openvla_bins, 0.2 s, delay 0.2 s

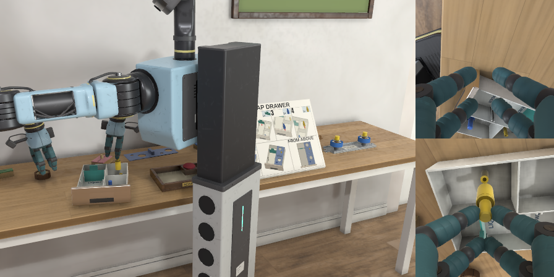R -354 57 1556, -19 93 31, 6 33 -94, 8, tips 19 -11 130, 19 13 131, -19 5 131, -19 -6 130. L -516 92 1338, 11 91 41, -59 -27 76, 14, tips 18 15 131, 19 -16 131, -19 -15 131, -19 15 131. Base. Camera 669, 2 -95 -32

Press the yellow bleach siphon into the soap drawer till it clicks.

130 130 130 128 128 128 0 128 128 128 128 128 128 128 128 128 128 128 128 128 128 128 128 128 128 33 128 128 128 128 128 128 128 128 128 128 128 128 128 128 128
